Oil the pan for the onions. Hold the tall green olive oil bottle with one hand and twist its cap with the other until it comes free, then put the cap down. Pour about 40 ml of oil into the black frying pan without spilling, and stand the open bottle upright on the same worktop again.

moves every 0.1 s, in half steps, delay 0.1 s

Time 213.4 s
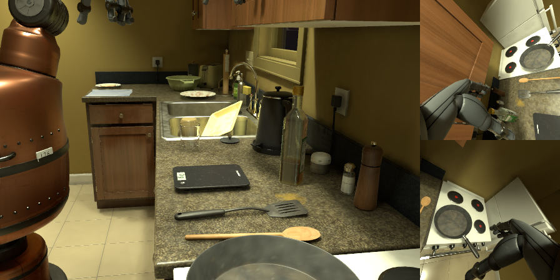C517 R463496384500600501580500439081t513490603i518589604m503590605r489590602e371418392 L508481491500600500420500560081t513510603i518411604m503411605r489410602e417413511

hold
R500504500 L500504500
R500516500e500516500 L500514500e500516500
R500530500e500532500 L500530500e500532500
R499544502e500542500 L500544500e500542500
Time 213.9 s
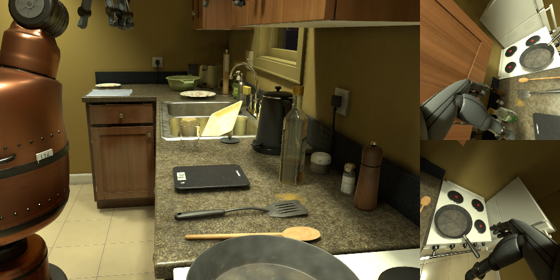C517 R463498383500600501580500439081t513490603i518589604m503590605r489590602e371419392 L508484491500600500420500560081t513510603i518411604m503411605r489410602e417414511

R500552500e503544499 L500552500e502542501
R498548499e503542499 L497548501e500542500
R498540499e500540500 L498540499e500540500
R500536500e499540502 L499536502e500540500
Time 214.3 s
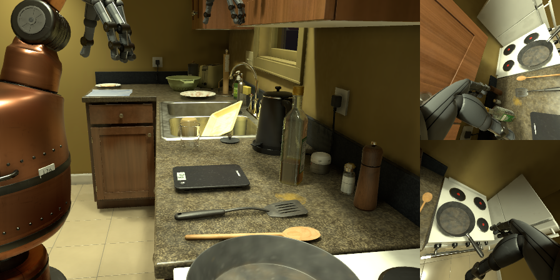C517 R463509383500600501580500440081t513490603i518589604m503590605r489590602e372428392 L508494491500600500420500560081t513510603i518411604m503411605r489410602e417423511

R500538500e500540500 L500538500e500542500
R500540500e500542500 L500540500e500542500
R500540500e498542499 L500540500e500542500
R499540502e498542499 L500540500e500542500
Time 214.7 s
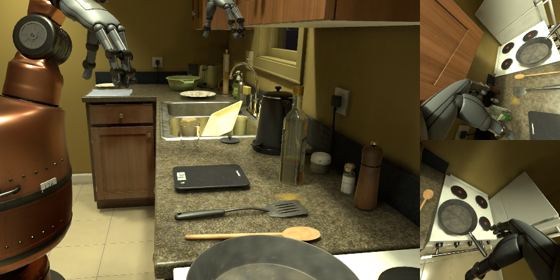C517 R463517384500600501580500439081t513490603i518589604m503590605r489590602e372437392 L508503491499600500420500560081t513510603i518411604m503411605r489410602e417432511

R497532501e496540500 L498532499e497542501
R498518499e494530501 L497520501e496530500
R500506500
hold
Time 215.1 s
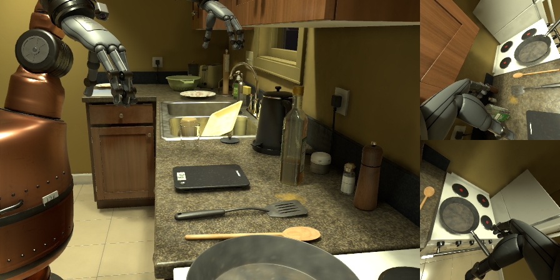C517 R463523383500600501580500439081t513490603i518589604m503590605r489590602e371445392 L507509491499600500420499560081t513510603i518411604m503411605r489410602e417441511

hold
hold
L500500500
hold
Rr500495501
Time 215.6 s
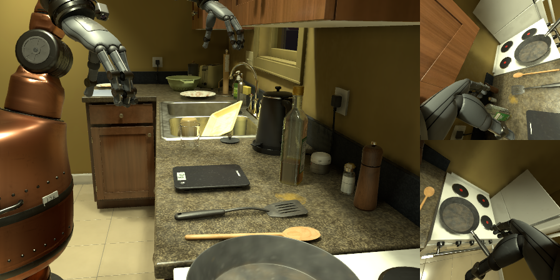C517 R463523384500600501580500439081t513490603i518589604m503590605r489590602e371445392 L507508491500600500420500560081t513510603i518411604m503411605r489410602e416441511

Ri501500500m501500500r500472498 L500500500
Ri502500500m502500500r501448478
Rr502454460
Rr501475459
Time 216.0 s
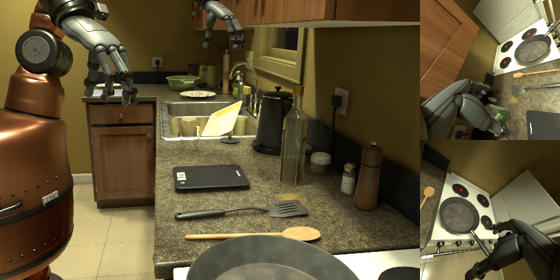C517 R463523384500600501580500439081t513490603i519589604m505590605r491547591e371445392 L508509491500600500420500560081t513510603i518411604m503411605r489410602e417441511

Rr501494477
hold
Rr500500496
Rt500510501i500487501m500489500 L500500500501500498500
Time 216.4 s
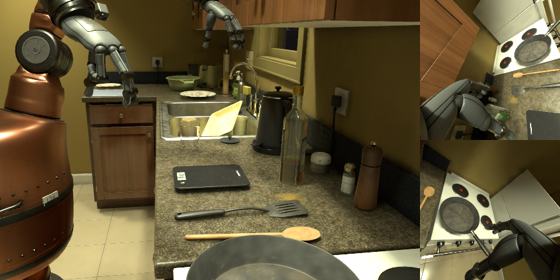C517 R463523384500600501580500439081t513489603i520589604m505590605r492533559e371445392 L508509491500600500420500560081t513510603i518411604m503411605r489410602e417441511

R499500502502500497500t500512501m500488500 L500504496503502495500
R500500504506502494500t500507501i500494500m500489500r500500499 L503510492505504492500
R498498506507502493500t500505500i500497500 L503516488510506485500
R497498508509504489500t500504500m500499500r500500499 L506524483515508481500
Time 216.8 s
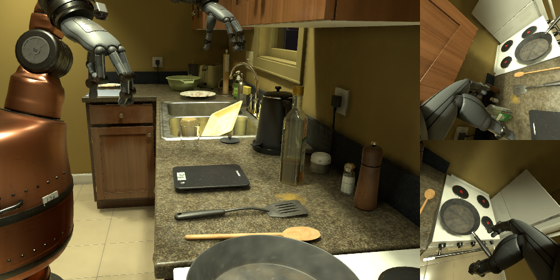C517 R463523384503600503579500439065t513499605i520578605m505577605r491534556e370445392 L508510490504600503421501562081t513510603i518411604m503411605r489410602e416441511

R498498511514504485500t500516500i500492500m500495499r500500498 L509530479518510476500
R500500512518506483500t500504500i500498500m500497500r500500499 L508534477518510471500
R499500513519506481500t500498500i500501500m501500500r500500501 L508534477520510470500
R499498513517506480500m500502501r500500501 L508534477521510471500
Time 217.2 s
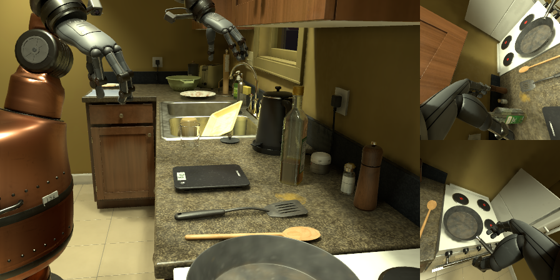C517 R463523387514598514577498436052t513509605i520573606m505574605r491534555e367444392 L511517486524596515427507568081t513510603i518411604m503411605r489410602e416440510

R500498514519506479500i500502500m500502500 L510534478521512471500
R499500516519506479500 L510536478520512470500
R499500516519506479500 L510536478518510471500
R499500516517506480500 L510536478520510473500
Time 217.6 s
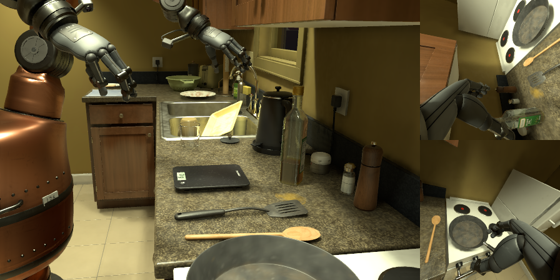C517 R463523391530592526573495432059t512504605i520575606m505576605r491534555e364442393 L513524481545585526435512575081t513510603i518411604m503411605r489410602e418441510

R497502515519506481500 L509536479521510471500
R497504515521506482500 L511538479521510471500
R499504513520506480500 L512538477520510473500
R500502514519506479500e490524439 L516540482519506474500
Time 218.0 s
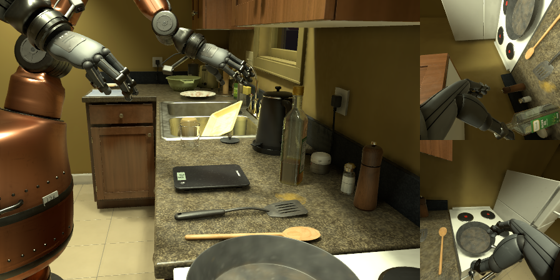C517 R463523394543583537570496428059t513504605i520575606m505576605r491534555e362442391 L516531477564569534444512582081t513510603i518411604m503411605r489410602e427444508

R501502517517506480500e491532432 L522544488521498475500
R501504517518506483500e494546420 L529546492523492479500
R501504517518504483500e496562407 L537552498524488482500e579554470
R502502516519504481500e498576404 L543558499524484482500
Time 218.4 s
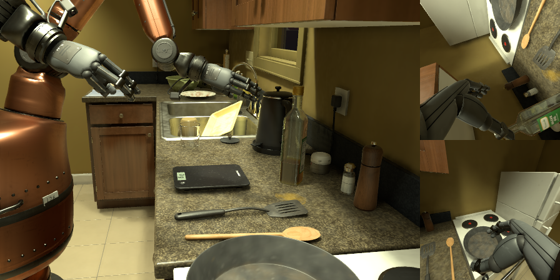C517 R464523398556570545566496425059t513504605i520575606m505576605r491534555e361449377 L522540475573551545444509582081t513510603i518411604m503411605r489410602e441451503

R501502517520506480500e502588408 L545562500525480480500
R500502519519506479500e506596416 L547562502525478480500
R500502519519506479500e511600428 L546562503524480482500
R500504519520504480500e514606438 L546562503524480482500
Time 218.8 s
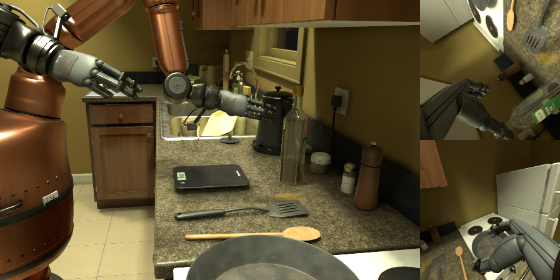C517 R464523402567554550562497421059t513504605i520575606m505576605r491534555e361467358 L532553476571531563433503574081t513510603i518411604m503411605r489410602e458467493

R500504519519504481500e515604450 L546562503524480482500
R500502519516504482500e518596464 L546560503524480482500
R500502514513504484500e515584474 L539552502522482484500
R500502512509502489500e513566484 L532542502518486488500
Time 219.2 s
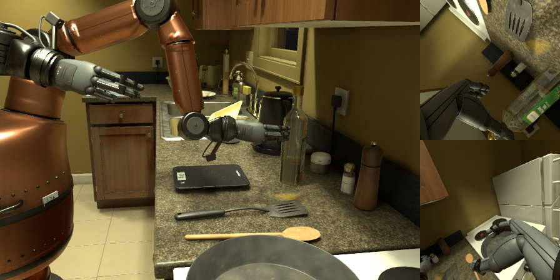C517 R465522405576537554558499419059t513504605i520575606m505576605r491534555e364488347 L542566477563510577423500564081t513510603i518411604m503411605r489410602e469487482

R499502509507502493500e509550489 L521528501513490491500
R498500506505502496500e506534494 L512516500506494494500
L504506500
R499500502
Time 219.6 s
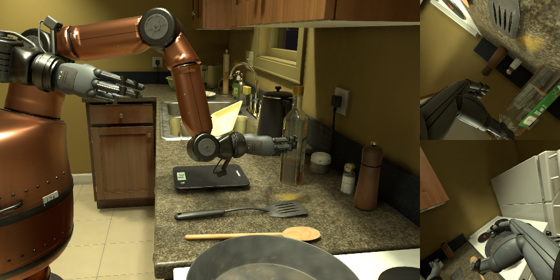C517 R465522406578531554557500418059t513504605i520575606m505576605r491534555e366499344 L546571477558500581419500558081t513510603i518411604m503411605r489410602e472500476

hold
hold
L510506511
L521514523500498500500
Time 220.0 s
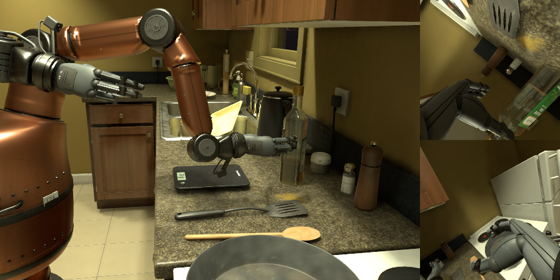C517 R465522406578531554557500418059t513504605i520575606m505576605r491534555e366500344 L546571478559500581419500559081t513510603i518411604m503411605r489410602e472500476

L536524540
L551530554500498500500
L553530562500498500500
L550524563
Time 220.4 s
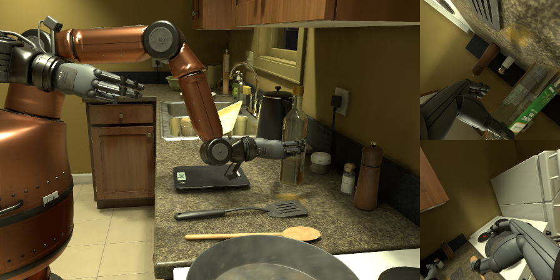C517 R465522406578531554557500418059t513504605i520575606m505576605r491534555e366500344 L555576487557500582418500557081t513510603i518411604m503411605r489410602e473507479

L540516557
L530508546
L520502532
L511500519
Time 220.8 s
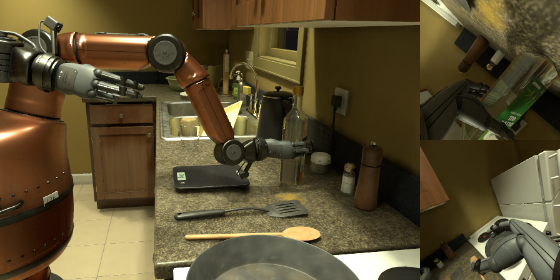C517 R465522406578531554557500418059t513504605i520575606m505576605r491534555e366500344 L563580498557500582418500557081t513510603i518411604m503411605r489410602e474514484

L505500508
hold
hold
Lt500496501i500505501m500505500r500505500
L500498500
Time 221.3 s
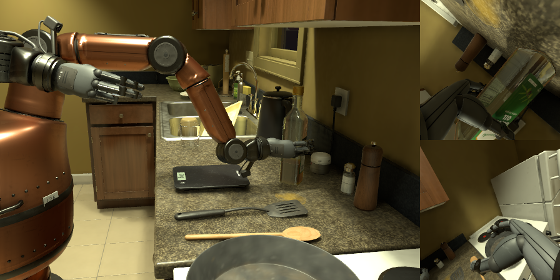C517 R465522406578531554557500418059t513504605i520575606m505576605r491534555e366500344 L564580500557500582418500557081t513510603i518411604m503411605r489410602e474515485

Li500506501m500505500r500505500
Lt500494500i500505500m500505500r500505500
Lt500494500i500505500m500505500r500505500
Lt500495500i500504500m500505500r500505500
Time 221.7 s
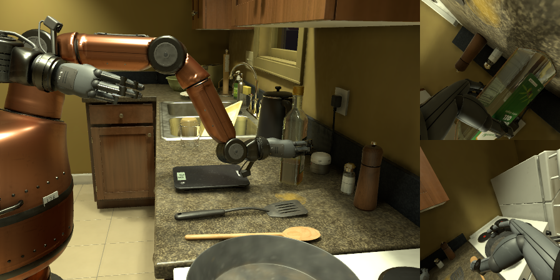C517 R465522406578531554557500418059t513504605i520575606m505576605r491534555e366500344 L564580500557500582418500557072t513503605i518420606m503418605r490417602e474515485

Lt500495500i500504500m500505500r500505500
Lt500494500i500504500m500505500r500505500
Li500504500m500505500r500505500
Lt500501500i500504500m500505500r500505500
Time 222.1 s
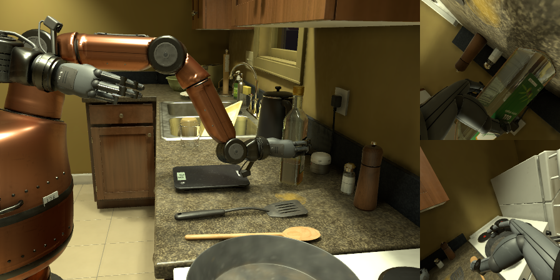C517 R465522406578531554557500418059t513504605i520575606m505576605r491534555e366500344 L564580500557500582418500557061t513498604i518425605m504424605r490424602e474515485

Lt500501500i500504500m500505500r500505500
Li500504500m500505500r500505500
Lt500489501m500501500r500501500
Lt501470497i500511499m500505499r500502500
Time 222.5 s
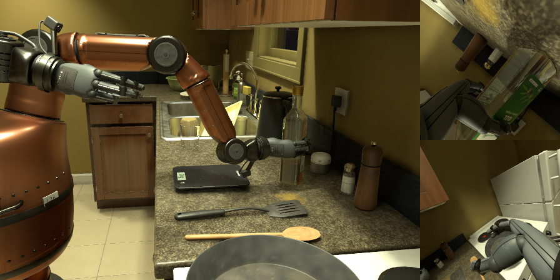C517 R465522406578531554557500418059t513504605i520575606m505576605r491534555e366500344 L564580500557500582418500557059t513500604i517428605m504428605r490428602e474515485

Lt503455490i500520497m500510498r500505500
Lt504454488i499524496m500513497r500507500
Lt504454487i499526495m500515497
hold
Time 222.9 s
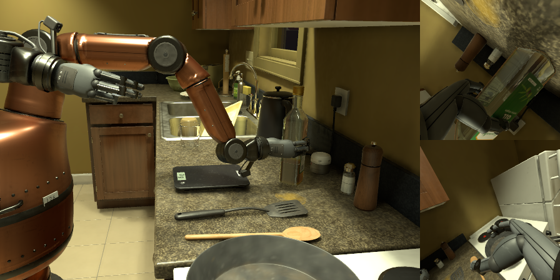C517 R465522406578531554557500418059t513504605i520575606m505576605r491534555e366500344 L564580500557500582418500557055t513495605i517428605m503427605r489427602e474515485

hold
L500488500
L500476500
L501454498e499462509
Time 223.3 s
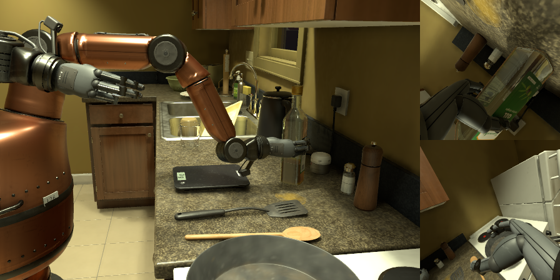C517 R465522406578531554557500418059t513504605i520575606m505576605r491534555e366500344 L564579500557500582418500557055t516495605i517428605m503428605r489428602e474514485

L496440495t498455487r501507499
L485440483
L473454464
L459472442t496455486
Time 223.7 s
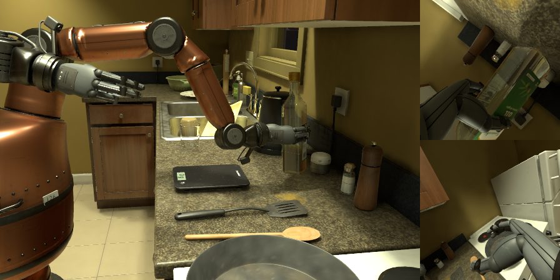C517 R465522406578531554557500418059t513504605i520575606m505576605r491534555e366500344 L562568497557500582418500557055t517495605i517428605m503428605r490429602e474504486

L447488430500502500500
L441496436500510500500
L438498453500518500500e493476496
L437500469500528500500
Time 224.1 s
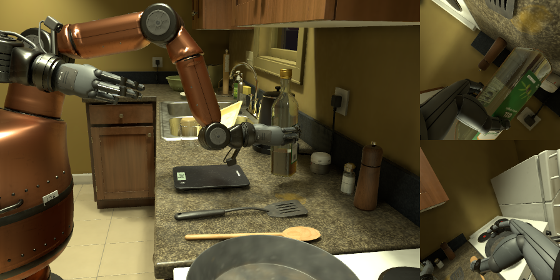C517 R465523406578531554557500418059t513504605i520575606m505576605r491534555e366500344 L551566484561500579421500561055t515495605i517428605m503428605r490428602e472497480

L436500480500534500500t497455487m501514497
L439498484501536498500
L439500484501536498500
L439502484500536500500
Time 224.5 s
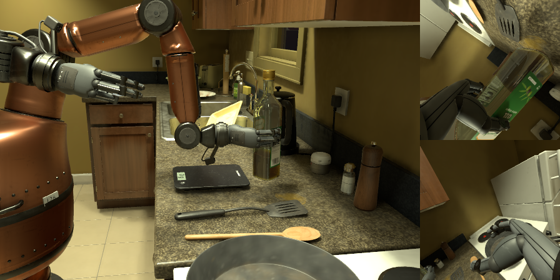C517 R465522406578531554557500418059t513504605i520575606m505576605r491534555e366500344 L538566478579500562438500579055t513495605i517428605m504428605r490428602e470491482

L438502486500536500500
L439500487500538500500
L439500487500538500500
L439502487501536498500
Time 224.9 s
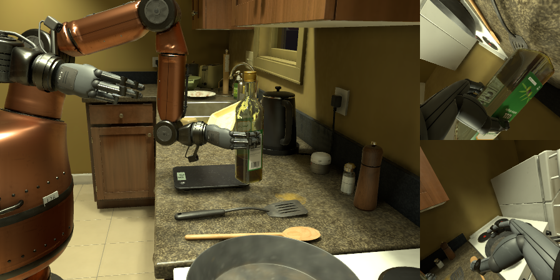C517 R465522406578531554557500418059t513504605i520575606m505576605r491534555e366500344 L525567474593500538462500593055t513495605i517428605m504428605r490427602e470489485

R501500503 L440502485501536498500
R504500517e518520502 L440502485502536501500
R509500534e537544505 L440502485502538501500
R518500561e568564520 L440502485500538500500e504510517
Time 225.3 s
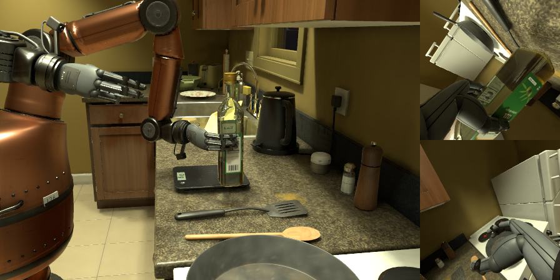C517 R465523408578531554557500418059t513504605i520575606m505576605r491534555e368501345 L513567470599500512488500599055t513495605i517428605m504428605r490427602e470489486

R526500586498498499500e594580539 L442504486500536500500e503510535
R530502601e605584558 L443504489500536500500e501508546
R532502606e605548573 L441502488500538500500e499504549
R531502603e595494578 L444500488501536498500e498504544
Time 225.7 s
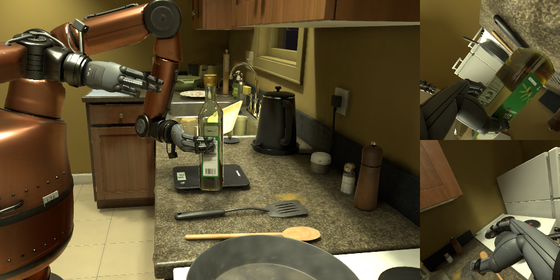C517 R471523427578531554557500418059t513504605i520575606m505576605r491534555e386517352 L500568465599500485515500599055t513495605i517428605m504428605r490427602e471491492

R529502602e587470582 L448500485501534498500e497502534
R530500598e576472585 L462502489502526501500e496502524
R529500592e563482583 L475500494502516501500e496500517
R521500571e545490567 L488498497501508498500e498500511
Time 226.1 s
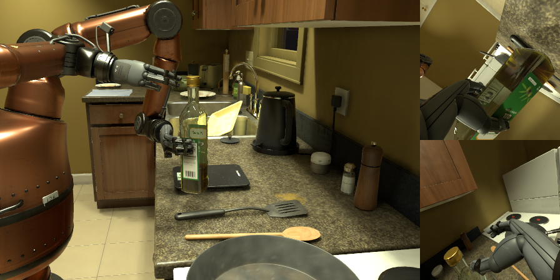C517 R478524448578531554557500418059t513504605i520575606m505576605r491534555e404514369 L491569462593500464536500593055t513495605i517428605m504428605r490427602e470492499

R511502545e527496543 Le498502506
R504498519
R500498504501500498500
hold
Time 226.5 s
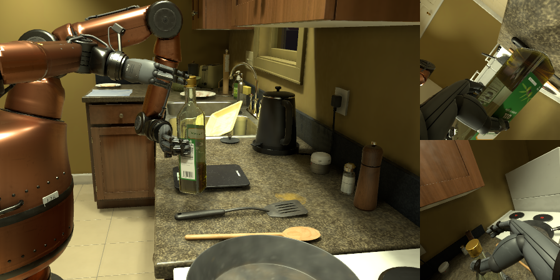C517 R481524457578531554557500418059t513504605i520575606m505576605r491534555e411513380 L490569462593500462538500593055t513495605i517428605m504428605r490427602e470492500

hold
hold
hold
hold
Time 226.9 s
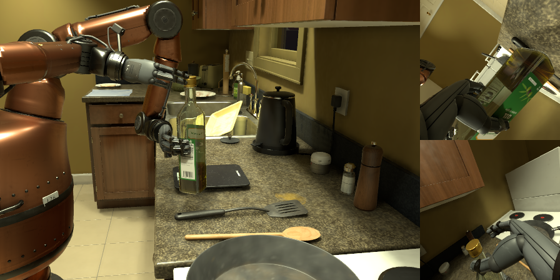C517 R481524457578531555557500418059t513504605i520575606m505576605r491534555e411513380 L490569462593500462538500593055t513495605i517428605m504428605r490427602e470492500

R498498499
hold
hold
R508502505
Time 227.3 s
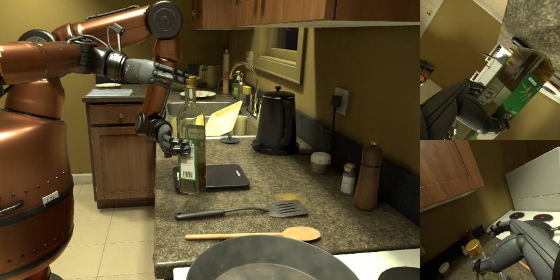C517 R481524457578531555557500418059t513504605i520575606m505576605r491534555e411513379 L490569462593500462538500593055t513495605i517428605m504428605r490427602e470492500

R518506512e507492514
R534512522e513486525
R543514525e518488538
R545510527e519494541
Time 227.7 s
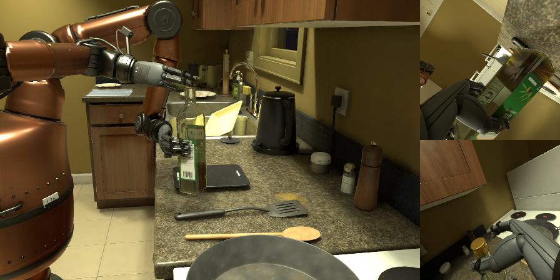C517 R487526460578531555557501418059t513504605i520575606m505576605r491534555e413512383 L490569462593500462538500593055t513495605i517428605m504428605r490427602e470492500

R539506525t500504500i500496500m500495500
R526504519
R516498513i500496500m500495500
R506498506t500503500i500496500m500495500
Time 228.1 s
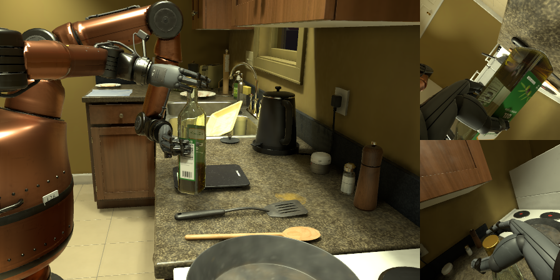C517 R494527465578531555557501418053t513507605i520572606m505572605r491534555e416511390 L490569462593500462538500593055t513495605i517428605m503428605r490428602e470492500

R501498503t500503500i500496500m500495500
Rt500503500i500496500m500495500
Rt500504500i500495500m500495500
Rt500504500i500495500m500495500 Lt497455487i501526496
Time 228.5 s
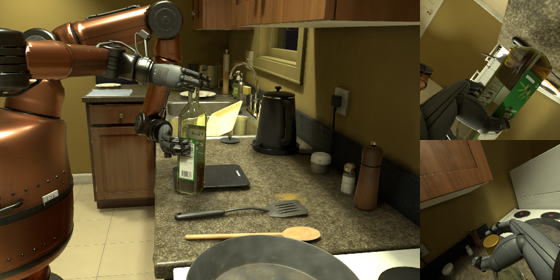C517 R495527465578531555557501418044t513510605i520567606m505566605r491534555e416511391 L490569462593500462538500593055t514495605i517428605m503428605r490428602e470492500

Rt500504500i500495500m500495500
Rt500504500i500494500m500495500
Rt500504500i500494500m500495500
Rt500505500i500494500m500495500
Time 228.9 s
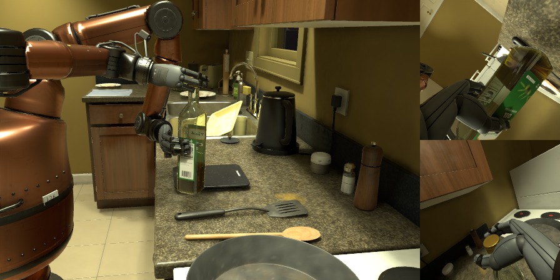C517 R495527465578531555557501418033t513514605i520560606m505560605r491534555e416511391 L490568462593500462538501593055t514495605i518428605m504428605r490428602e470492500

Rt500505500i500494500m500495500
Rt500505500i500494500m500495500
Rt500505500i500494500m500495500
Rt500506500i500494500m500495500
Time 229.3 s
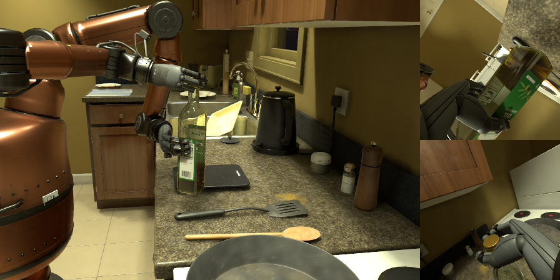C517 R495527465578531555557501418021t513520605i520553606m505553605r491534555e416511390 L490568462593500462538501593055t514495605i518428605m504428605r490428602e470492500

Rt500506500i500499500m500495500
Rt500506500i500500499m500495500 Lt496455487
Rt500501500m500494500
Rt500509497i499492498m500496498
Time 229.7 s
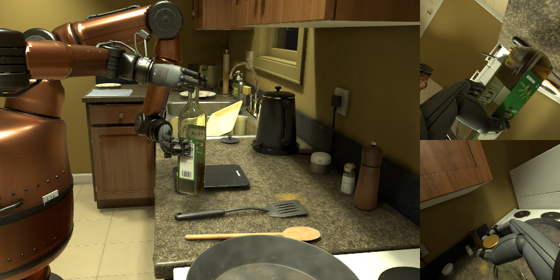C517 R495527465578531555557501418012t513525605i520552606m505549606r491534555e416511391 L490568462593500462538501593055t514495605i518428605m504428605r490428602e470492500

Rt502525490i498484495m499489493r500500498
Rt505537479i496479491m498483488
R500498500498498499500t505537478i496479490m498483488r500500498 L498498499503502499500
R499498502500486500500t503529485i496485493m499487492r500501498 L500498500503514499500
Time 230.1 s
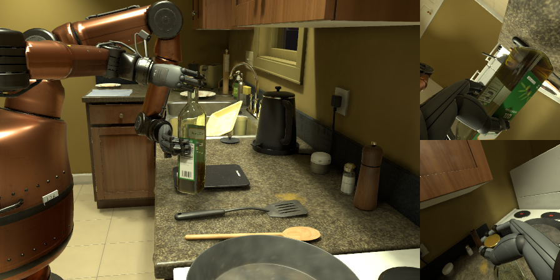C517 R495527465578531555558500418001t514531602i521546604m506545604r491535552e416511390 L490568462592500462538501592055t513495605i518428605m504428605r490428602e470492500

R496498502502470501500t502526487i495487494r500501498 L501498503501528498500
R496498502502458501500t503528485i494485494m499488493 L501498503501538498500
R495500504502450501500i494486494r500500499e472528444 L501498503503544499500
R494500506502442501500t500524488i497488495m501493496r500500499e469550444 L502498501502550501500
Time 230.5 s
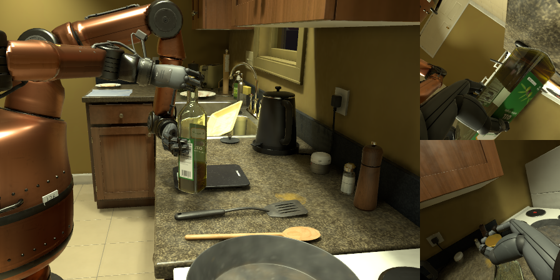C517 R494527466563532571575500433000t516532602i522544604m504542602r491537547e413511383 L490568462583500444556500583055t512496604i519429605m504428605r490428602e470491501

R494498506502438501500t499527485i494488494m500492496e471546453 L500498500500554500500
R494496506504432500500t499532482i495486493m499492496e474492462 L501496498501558498500e504514505
R494498506507430500500t499533480i496486493m498491495 L503498499501560498500e503518514
R492496505507438500500 L503496499501554498500e505524515
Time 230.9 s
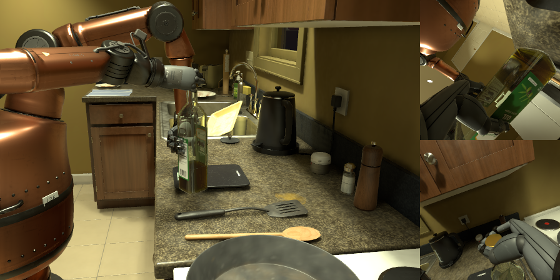C517 R492528467527534590596500472000t518532602i517544603m507542602r491537545e407515373 L490569462556500417583500556055t512497604i519430606m504429605r490428602e470493500

R497494501508446498500t498533480r500500502 L503496499500550500500e504524512
R499488497508448498500 L504496498501548498500e506526506
R498486499507442500500 L505496496499552497500e508536503
R494488501506438502500 L505498496501554498500
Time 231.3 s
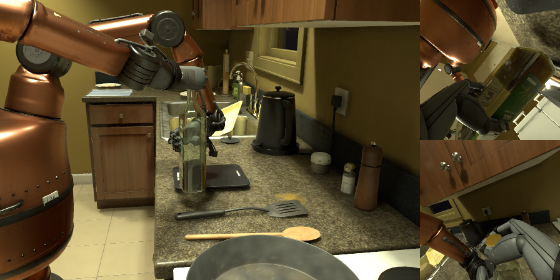C517 R490528467490533594599499511000t517532602i517544603m507541602r491536545e407490381 L489568462523500403597501523055t512497604i518429606m504429605r490428602e471498504

R493490503503440502500t497532481i499485493e543522585 L504502498501550498500
R494490501503446502500e541538588 L503502492499546497500t500454487i499524496m501513498e511544479
R495490504503452502500e538560584 L500502493498542499500e502548504
R493488507503462502500t498521490i499490496m498493496r500500501e534568569 L499500497499532497500e500540526
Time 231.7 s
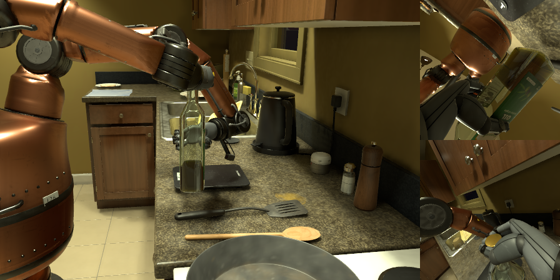C517 R488528465454532583587500549000t516532602i518545603m507542603r491536545e415491398 L489568462487500401599501487055t512496604i517429606m503428605r489428602e473507500

R494490506504478500500t499504498i500498499m499499499r500500501e518546542 L502500501
R495490504504492500500t500499500i500501500m500502500r500500501e509518520 L501502498
Rt500498500i500503500m501504500r500500501e504506505
R500492500t499494500i500508501m502511500r500499502
